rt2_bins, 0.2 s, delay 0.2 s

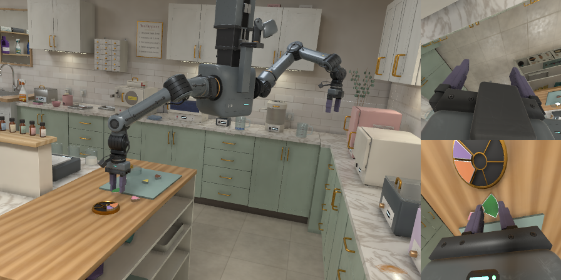R 42 -705 940, 0 0 -100, -90 -44 0, 34. L 400 473 1279, 0 0 -100, 0 -100 0, 94. Base. Camera 1268 -1430 1506, -67 70 -23, 71 70 8

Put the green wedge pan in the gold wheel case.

0 136 111 128 128 128 188 189 128 128 128 128 128 128 0 128 128 128
